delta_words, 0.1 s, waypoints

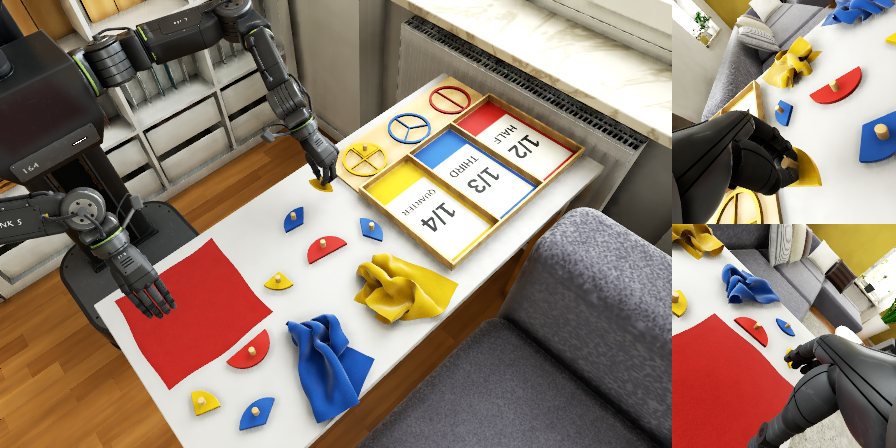R -379 796 428, 0 100 0, 68 0 -73, 81, tips 13 -10 103, 18 89 104, 3 90 105, -11 90 102, -24 88 86. L -75 858 748, -1 100 0, -76 0 64, 3, tips 12 -32 104, 20 -50 105, 5 -47 105, -8 -36 47, -18 -35 43. Base. Camera 926, -4 81 58, 100 5 0

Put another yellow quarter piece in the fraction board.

R right 0 tipaway 0 L right 64 away 47 ccw 14 close 3t500490496i499507497m500504498r500500500l501501501
